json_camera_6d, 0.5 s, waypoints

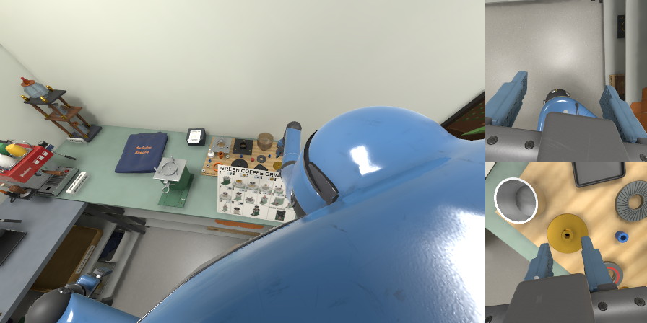R 240 -21 1008, -12 68 72, -72 -57 41, 38. L -517 442 565, -32 44 84, 37 -76 54, 94. Base. Head -38 55. Camera 1717, 0 -57 -82
{"right": {"position": [0.240, -0.021, 1.008], "rotation": [-0.687, 0.467, -0.557, -0.716, -0.566, 0.409], "gripper": 0.038}, "left": {"position": [-0.517, 0.442, 0.565], "rotation": [-0.871, -0.484, -0.078, 0.373, -0.757, 0.537], "gripper": 0.094}, "base": [0.000, 0.000, 0.000], "head": [-0.663, 0.960]}

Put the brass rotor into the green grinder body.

{"right": {"position": [0.238, 0.020, 1.062], "rotation": [-0.683, 0.482, -0.549, -0.720, -0.570, 0.395], "gripper": 0.038}, "left": {"position": [-0.517, 0.442, 0.565], "rotation": [-0.871, -0.484, -0.078, 0.373, -0.757, 0.537], "gripper": 0.094}, "base": [0.000, 0.000, 0.000], "head": [-0.663, 0.960]}
